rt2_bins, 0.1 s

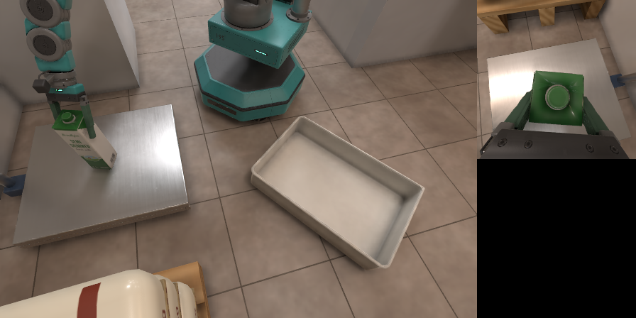R 671 -204 257, 43 23 -87, 46 -89 -1, 68. Camera 815 388 829, -46 -23 -86, -50 87 3

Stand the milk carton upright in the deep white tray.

0 126 134 138 128 127 130 71
